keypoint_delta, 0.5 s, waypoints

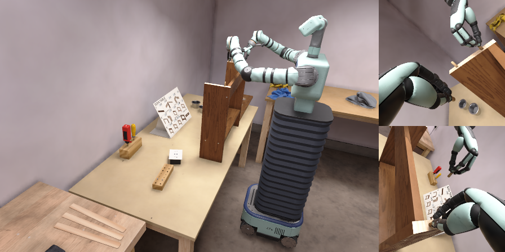R 438 499 2021, -5 100 -6, -91 -7 -40, 0, tips 14 36 104, 18 47 105, 3 42 105. L 310 472 1923, 0 96 27, -1 27 -96, 0, tips 13 -36 104, 18 -43 105, 3 -49 106. Base. Camera 1787, 2 47 88, 100 -4 0

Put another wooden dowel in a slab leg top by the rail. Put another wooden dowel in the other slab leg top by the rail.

R500505500t500508497i499494498m500499499 L500500500499500500499500500t501494498i499504499m501505498 B500499500
